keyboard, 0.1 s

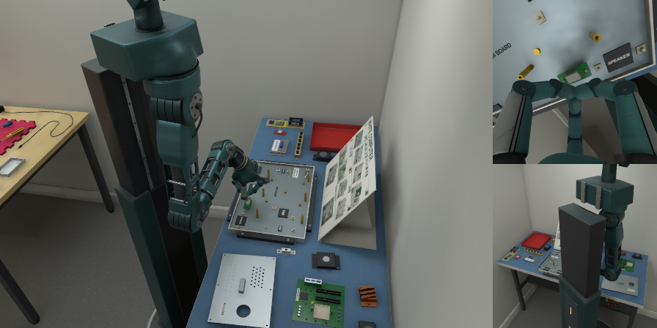R -44 979 1061, 0 100 0, -94 1 -35, 0, tips 0 -7 136, 6 4 135, -8 5 136. Base. Camera 1043, -3 62 79, 100 5 0

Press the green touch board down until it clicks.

-
